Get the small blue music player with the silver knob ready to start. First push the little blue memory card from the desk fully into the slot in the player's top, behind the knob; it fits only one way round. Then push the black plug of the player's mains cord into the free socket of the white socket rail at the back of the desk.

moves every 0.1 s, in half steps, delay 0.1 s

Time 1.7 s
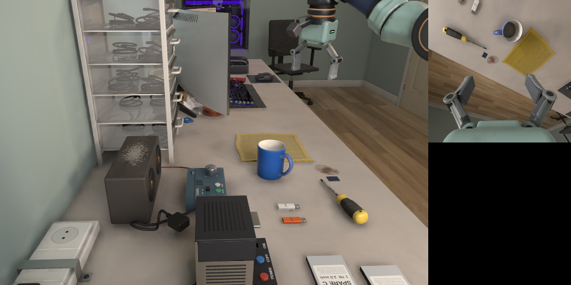C524 R563546459501600508437495577096e599514393

hold
B501496500
B503484500
B506469500
B508456500
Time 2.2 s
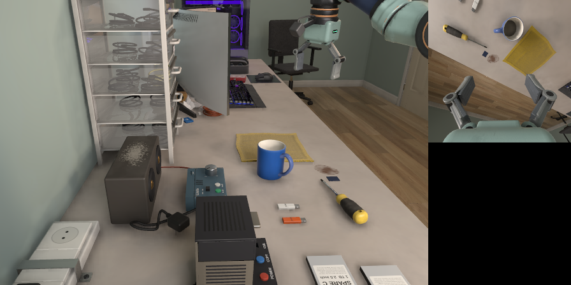C524 R566546460501600508437495577096e602514394

B510447500
B511443500
B511444500
B509451500
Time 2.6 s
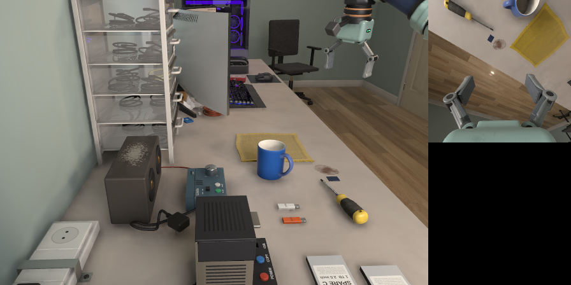C524 R592546466501600508437495577096e628514399

B508461500
B505476500
B502490500
hold
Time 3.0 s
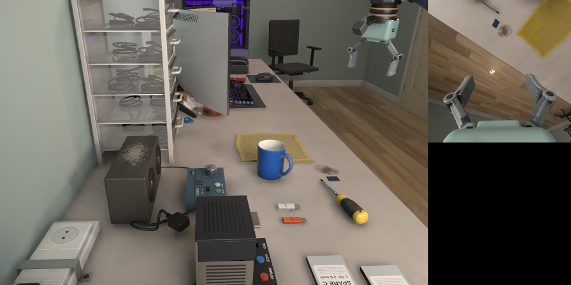C524 R604546468501600508437495577096e640514402

hold
hold
hold
hold
hold
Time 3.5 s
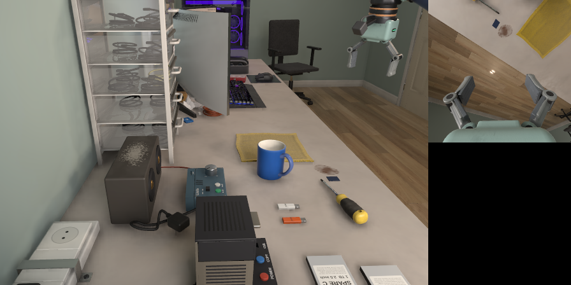C524 R603546468501600508437495577096e640514402

R500508500e500508500
R500520500e500520500
R500532500e500534500
R500544500e500542500
R500554500e502546498
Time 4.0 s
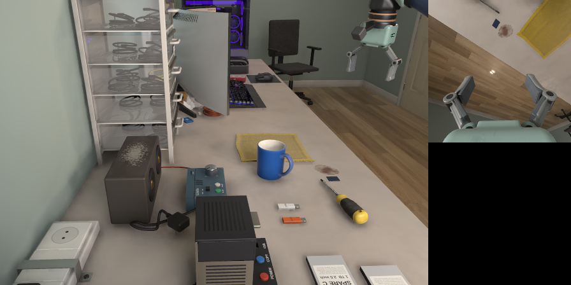C524 R603550468501600508437495577096e640518402

R500552500e502544498
R500544500e502542498
R500540500e500542500
R500542500e500542500
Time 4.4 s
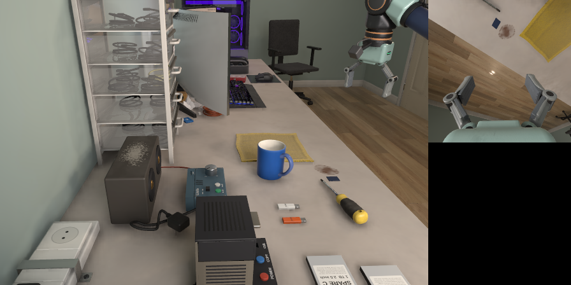C524 R603562468501600508437495577096e640529402

R500542500e500542500
R500542500e500542500
R500540500e500542500
R500542500e500544500
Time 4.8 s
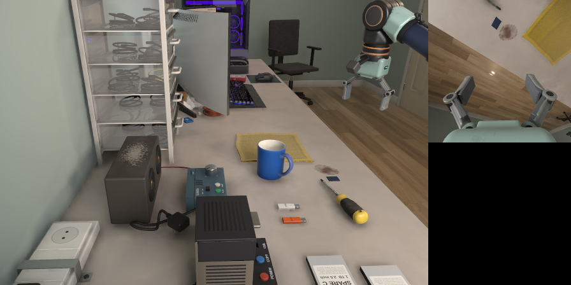C524 R603570468501600508437495577096e640536402

R500544500e500544500
R500542500e500544500
R500542500e500544500
R500534500e498542502
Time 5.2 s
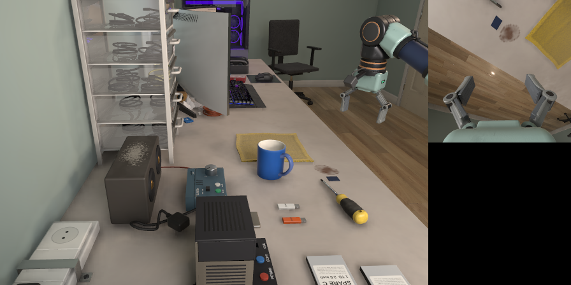C524 R603579468501600508437495577096e640545402

R500522500e498532504
hold
hold
hold
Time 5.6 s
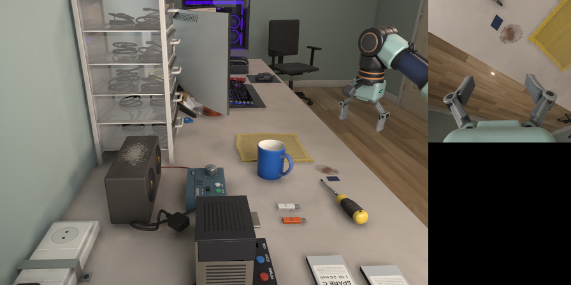C524 R603584468501600508437495577096e640552402

hold
hold
R493508492497510510500
R487518483494524523500
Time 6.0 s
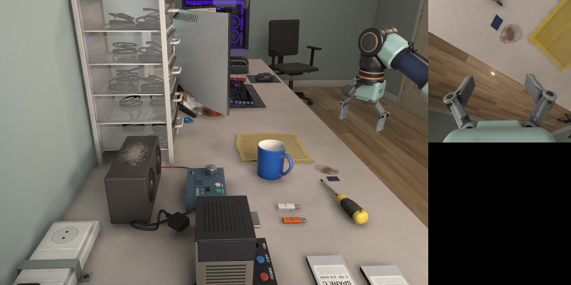C524 R603584468500600507437494578096e640552402

R480530472489536535500
R471538462484548545500
R464546455478556552500
R458554449472558554500
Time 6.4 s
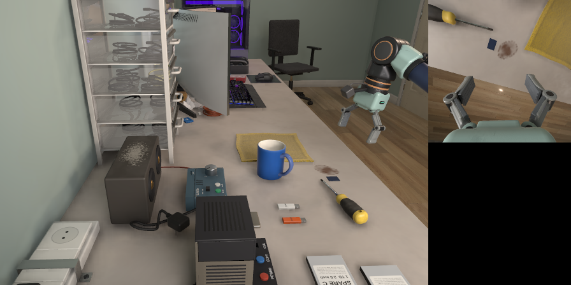C524 R597592460470595501471490595096e648557394

R461556459476544546500
R468554472482530531500
R475546486491516517500
R483538493497506508500
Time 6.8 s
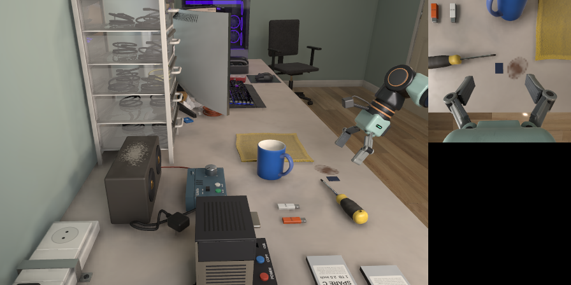C524 R590603454449586498496500600096e652560386

R492522499498502504500
R498506500
hold
hold
hold
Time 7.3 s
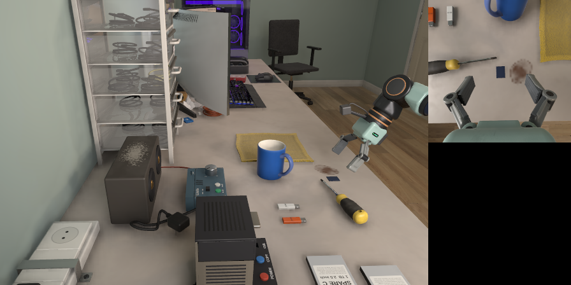C524 R589606454447585498497500600096e652560386

R500506502501500514490
R502510502500500530475
R506514500498500544500
R504516500498500552468
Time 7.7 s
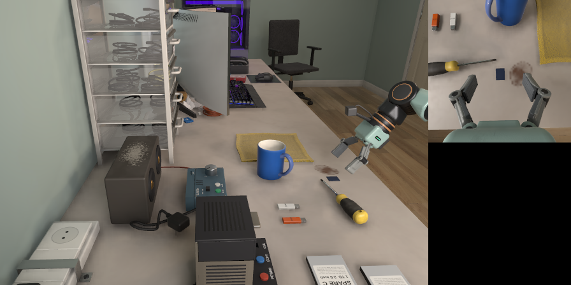C524 R589607454432573497497501600075e655560384

R504516502500500556500
R506516502498502556480
R506516502498502552500
R504516504500502548485
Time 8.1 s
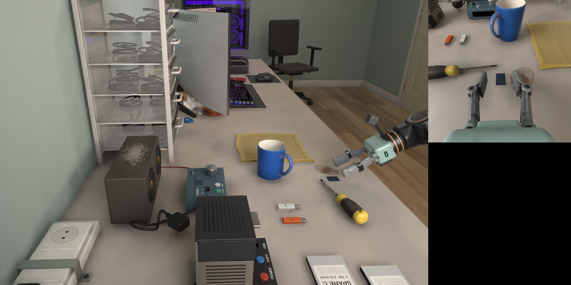C524 R590611454409541497497501600041e658560386

R500520502500502530500
R496522500501500512500
R496518498
R498514500
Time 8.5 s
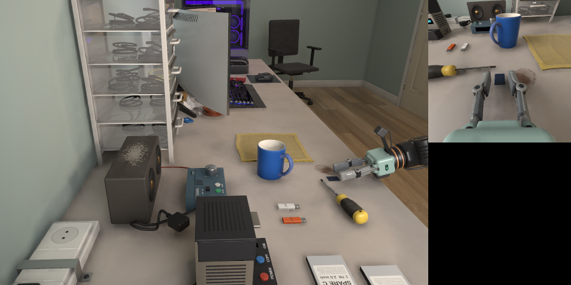C524 R590615454404527497497500600036e657558392

R500514500
R500512500
hold
R500506500
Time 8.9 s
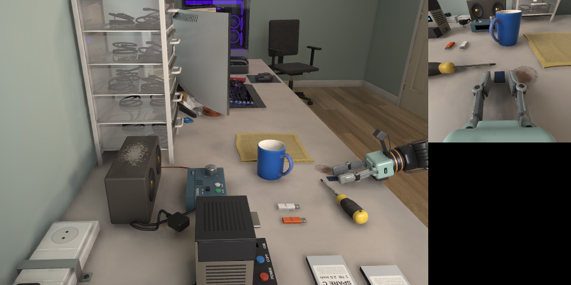C524 R590617454404527497497500600036e657558394

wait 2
R500504500500500498490
R500502500500500498490
R500502498500500498490
R500502496500500498473
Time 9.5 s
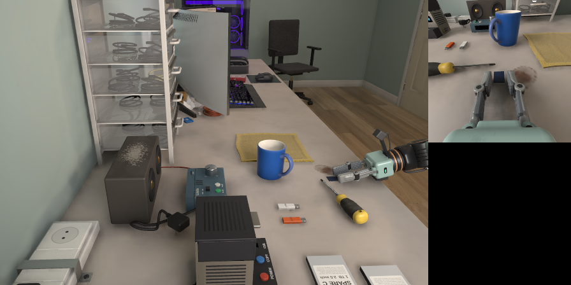C524 R590617455404527497497500600025e657558394

hold
hold
R502486498
R504468498500500498500
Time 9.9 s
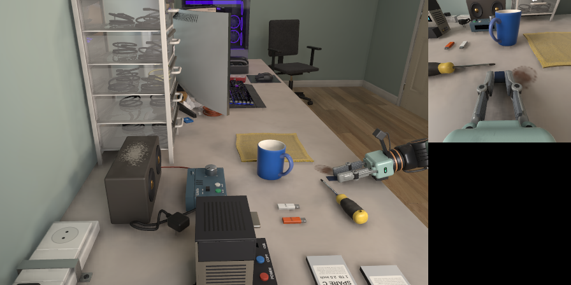C524 R590616455404527497497500600023e657558392

R504450500501500488500
R502438500500500478500
R502422500501500464500
R502416500501498456500
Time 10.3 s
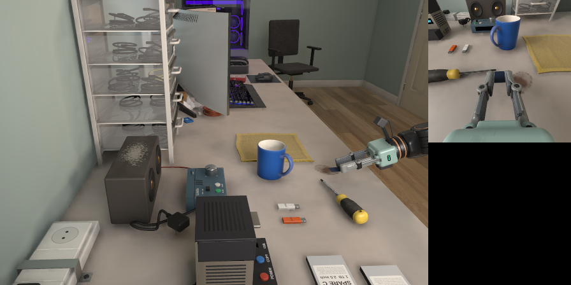C524 R591607454407536498497500600023e658560385

R502414502501498456500
R500422504501500460500
R500442502500500470500
R500460502498500478500
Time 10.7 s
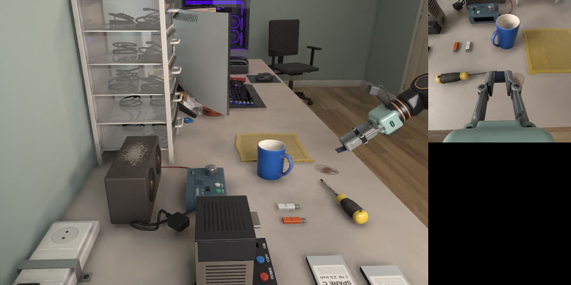C524 R591588455424565499498499600023e656560383

R502480500499500488500
hold
hold
hold
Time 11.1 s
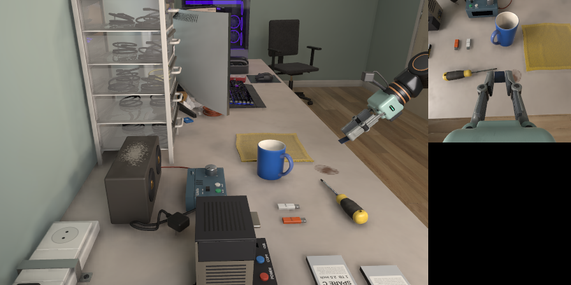C524 R592584455429571499498500600023e656560385

hold
hold
B500503500
B501510502
B501521504
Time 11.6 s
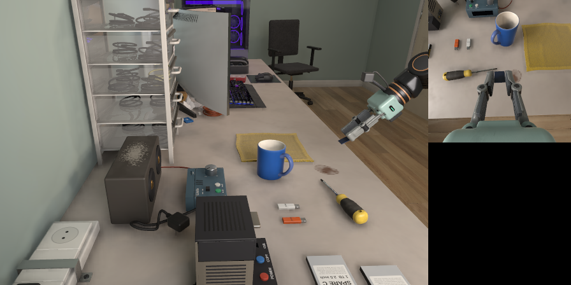C524 R590584455429571498498500600023e654560385

B502532505
R496500500 B503542507
B504551509
B504557510
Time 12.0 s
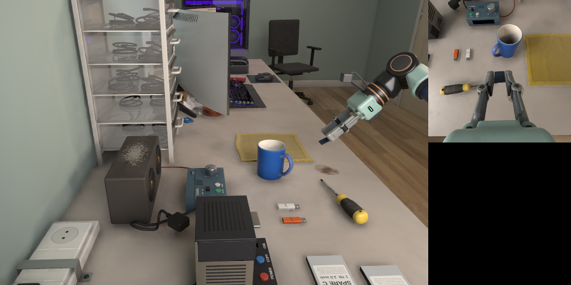C524 R575584454429571497496500600023e643560385

B504564511
B504566511
B504568511
B504568511
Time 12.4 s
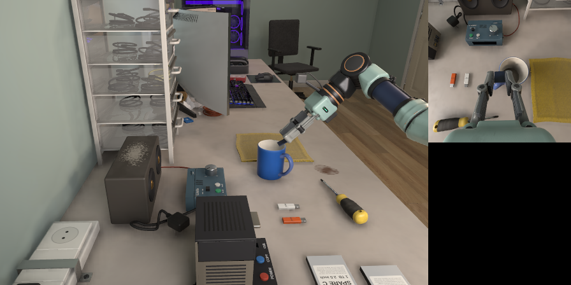C524 R541584452429571495492500600023e608560385

B504567512
B504563511
B503556510
B503549508
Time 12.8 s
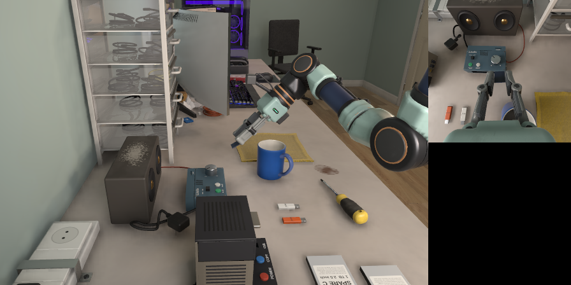C524 R511584448430571492489500599023e581560384

B503541507
B502531505
B501520504
hold
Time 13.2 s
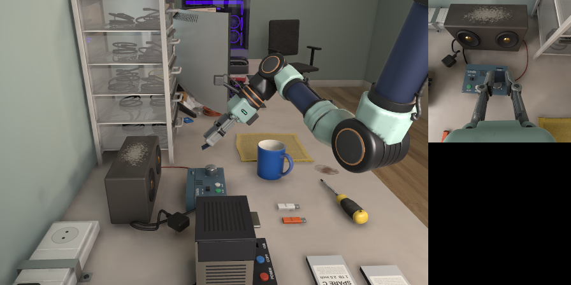C524 R495584446430571491488500599023e567560383

hold
hold
hold
hold
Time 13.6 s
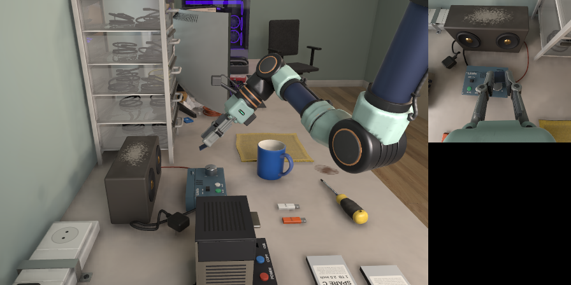C524 R496584446430571491487500599023e567560383

hold
R494504498503502488500
R486508499506504471500
R478508498509508459500
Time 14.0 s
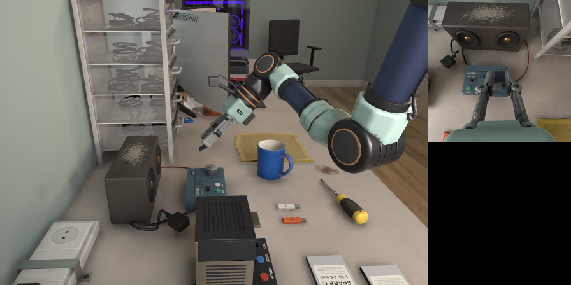C524 R494585446437577494489499599023e565560384

R474510498512508453500
R474510498512508449500
R474510498512510449500
R474510498512510449500
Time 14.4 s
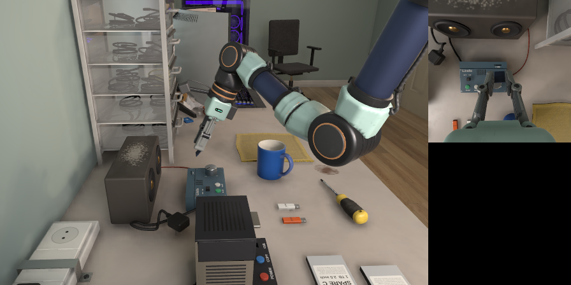C524 R490587446464593503493494600023e558558387

R476510496512508449500
R474508498512508447500
R474508498512510449500
R474510498512508453500
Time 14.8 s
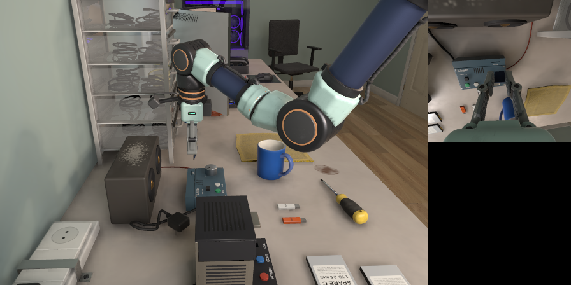C524 R483590445506599514497487599023e539550392

R478516498511508459500
R482522499508504473500
R490524501503502490500
R498518500500500498500
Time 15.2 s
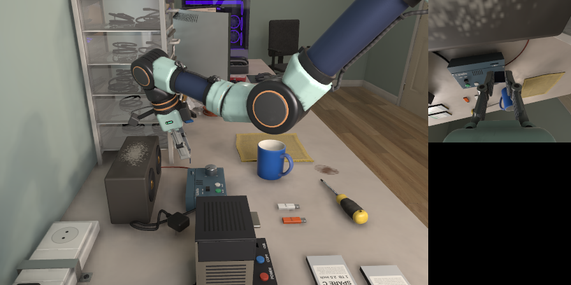C524 R480594445527594519497482598023e529544394

hold
hold
hold
hold
R500504502
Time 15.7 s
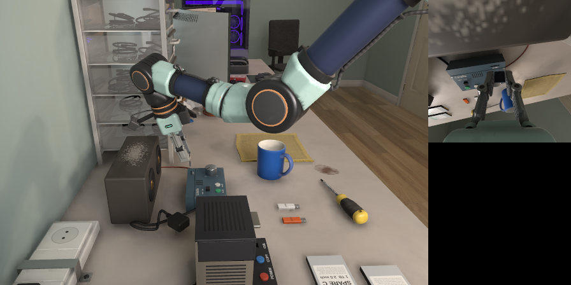C524 R479595445527595518497482598023e529544394

R500512502
R500518500500498500500
R502520500
R502518498
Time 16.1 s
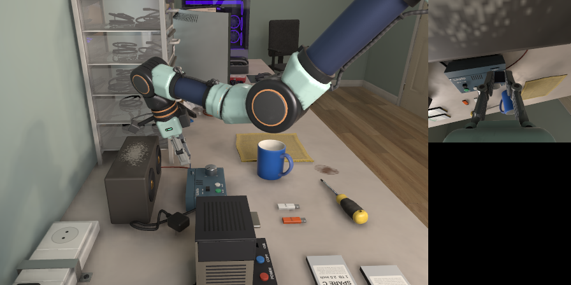C524 R480597445527595518496482598023e529544394

R502516500
R500512498
R500508496
hold
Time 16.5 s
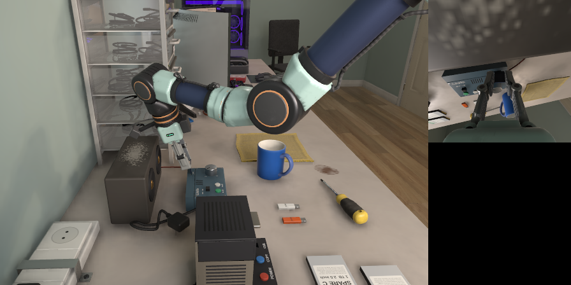C524 R480600445527595519496482598023e529545393

R498502496
R498500494
R498500494
R498500494498500500500
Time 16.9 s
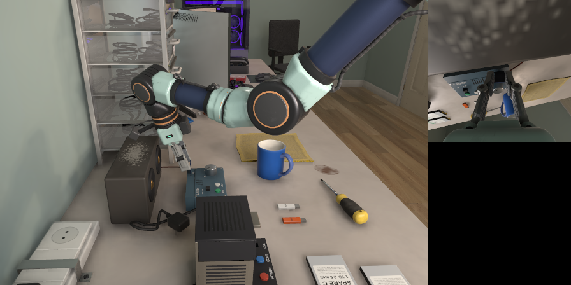C524 R480601444527594519496482598023e529545393

R500500496494500500500
R500500500488500501500
R500502506482500499500
R498506506484500499500
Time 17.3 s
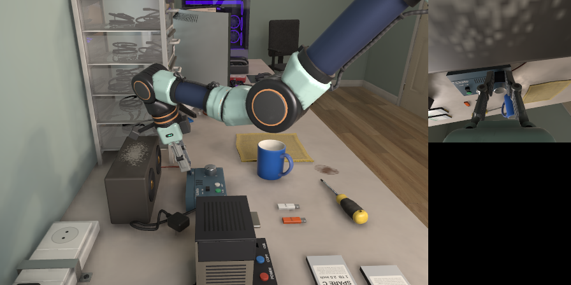C524 R480601444527596511496490599023e528543396

R498506504488502501500
R500504502
R500504502496500500500
R500502500
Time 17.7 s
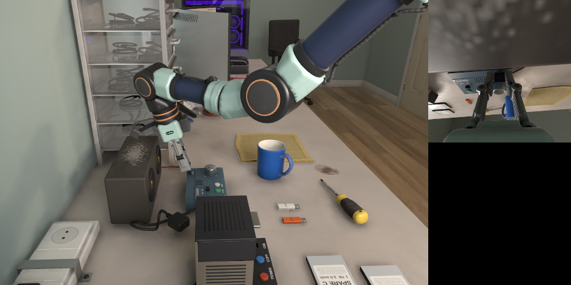C524 R480602444527596505497496600023e527541398

hold
R500502500
R500506500
R498512500
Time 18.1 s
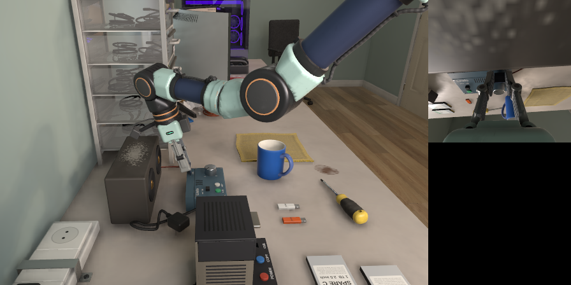C524 R480602444527596505497496600023e526541398

R500516500
R500516500
R500518500
R500516500
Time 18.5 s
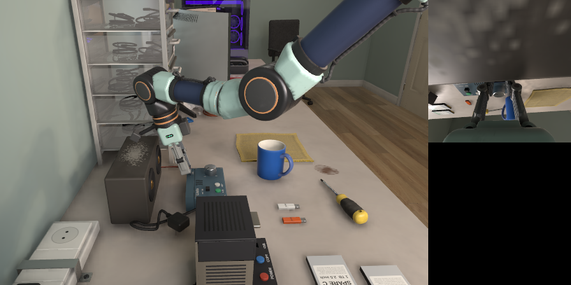C524 R480604444528596505497496600023e526540398

R500512500
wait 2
R500506500
R500502500502500504513
R500500500
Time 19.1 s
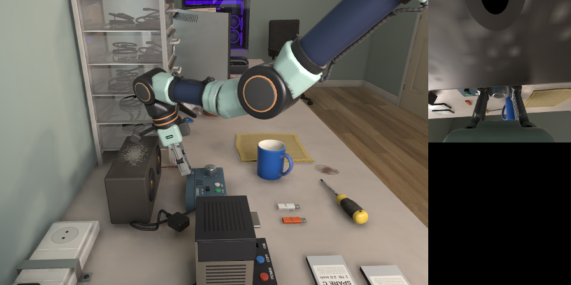C524 R479605444528596504497497600023e526540399

hold
R500500500
hold
hold
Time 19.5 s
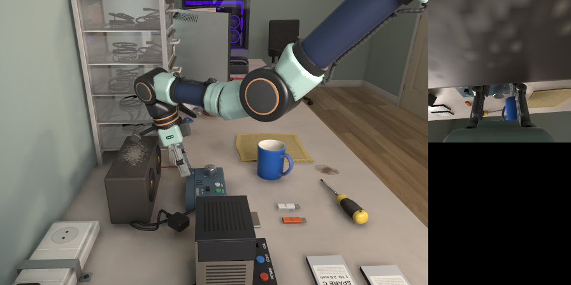C524 R479605444527596505497496600036e526541398

R500482500500498500503
R500464496500494500506
R499462486500478504500
R500474470499456508503
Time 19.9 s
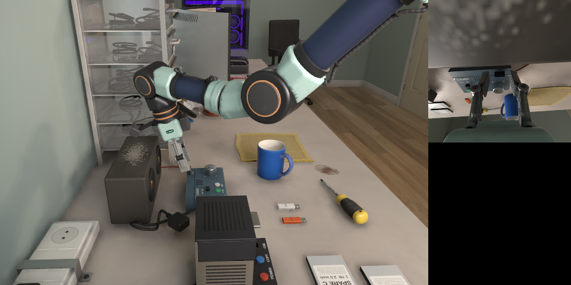C524 R479599443525597507490495599042e528543396

R502490452499428512500
R501502440499408516503
R501508434497400516500
R501508432497396512500
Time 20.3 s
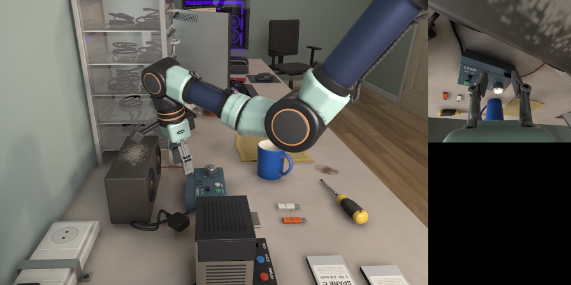C524 R479598432507598516436492576047e541553385

R499506434495396508500
R499506434492398503500
R499506434492396497500
R499506434493398492500
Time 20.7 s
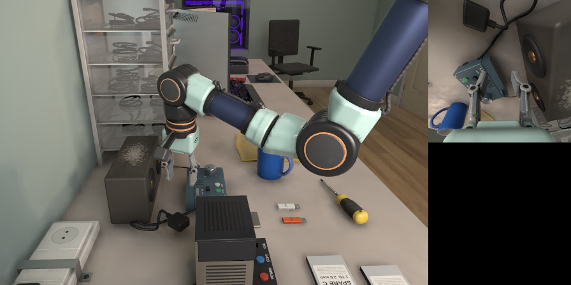C524 R479599418494599511401492512047e550558378

R501508432493398491500
R501506432493400491500
R501506436491412489500
R501504440491428487500
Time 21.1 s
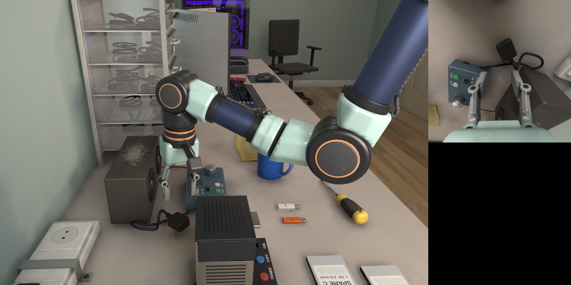C524 R480600403496600503417498444047e551559374

R500502452491446489500
R501502464493464492500
R500502480496482494500
hold
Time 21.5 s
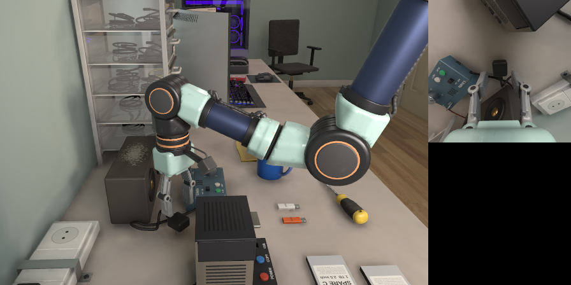C524 R480601395503600498437500422047e550558373

hold
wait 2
R500500500
R500502500
R502514502
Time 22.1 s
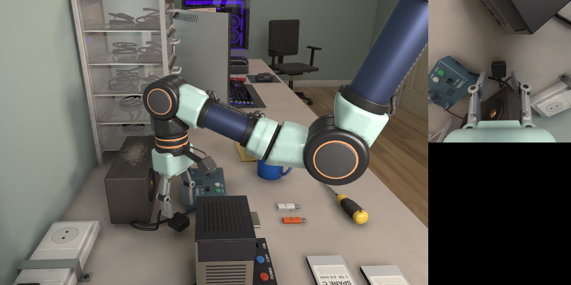C524 R480601395503600498437500422047e549558373

R502528502
R502534502
R502534502
R502530500
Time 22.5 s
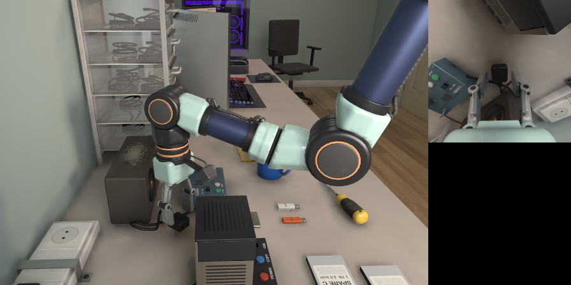C524 R480607396503600498437500422047e550559373

R500526500
R500516500
hold
hold
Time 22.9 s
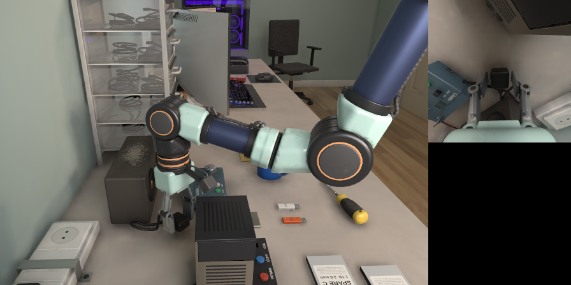C524 R480611396503600498437500422047e551559373

R500498500500500500460
R500500500500500500460
R500500500500500500460
R500500500500500500460
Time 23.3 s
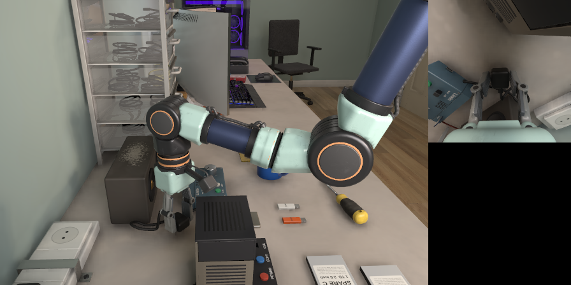C524 R480611396503600498437500422036e551559373

hold
hold
hold
hold
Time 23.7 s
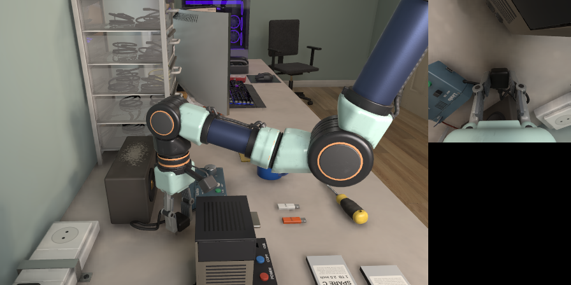C524 R480611396503600498437500422035e551559373

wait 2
R498482496500502502500
R492466495498510506500
R475466488495534518500
R455474484495560533500
